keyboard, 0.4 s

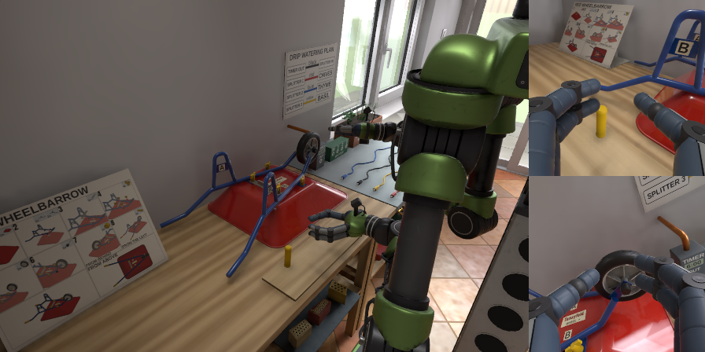R 273 454 1196, -72 21 66, 69 33 65, 36, tips 0 -27 145, 12 26 147, -12 26 147. L 147 580 778, -99 11 9, 9 0 100, 34, tips 0 27 145, 12 -25 147, -12 -25 147. Base. Camera 730, 0 48 88, 100 -1 0

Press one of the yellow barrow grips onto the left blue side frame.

R> d1 w2 L> d1 w2 x1 B 1 26 0.2
